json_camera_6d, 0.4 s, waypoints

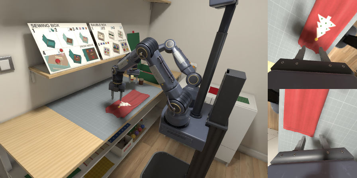R -7 -65 1411, -4 91 41, -99 -10 14, 48. L -126 68 1123, -10 88 46, 99 15 -7, 48. Base. Camera 684, 9 -89 -45
{"right": {"position": [-0.007, -0.065, 1.411], "rotation": [-0.166, 0.399, -0.902, -0.986, -0.100, 0.137], "gripper": 0.048}, "left": {"position": [-0.126, 0.068, 1.123], "rotation": [0.133, -0.450, 0.883, 0.986, 0.150, -0.072], "gripper": 0.048}, "base": [0.000, 0.000, 0.000]}

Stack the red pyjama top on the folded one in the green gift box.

{"right": {"position": [-0.028, -0.052, 1.379], "rotation": [0.213, 0.401, -0.891, -0.977, 0.066, -0.204], "gripper": 0.052}, "left": {"position": [-0.070, 0.067, 1.132], "rotation": [-0.274, -0.503, 0.820, 0.950, -0.008, 0.312], "gripper": 0.052}, "base": [0.000, 0.000, 0.000]}
